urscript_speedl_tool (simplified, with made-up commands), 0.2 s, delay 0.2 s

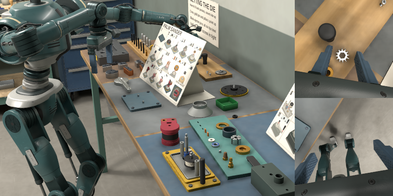R -205 569 1693, 0 100 0, -39 0 -92, 110. L 203 781 2345, 32 88 -34, -73 1 -68, 44. Base. Camera 832, -2 39 92, 100 6 0

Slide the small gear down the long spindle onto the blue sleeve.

right: speedl(in_tool([0.000, 0.000, 0.000, 0.00, 0.00, 0.00]), a=5)
right: rq_move(0)
left: speedl(in_tool([-0.010, -0.002, 0.018, 0.00, 0.00, 0.00]), a=5)
left: rq_move(153)
set_base([0.000, 0.000, 0.00])
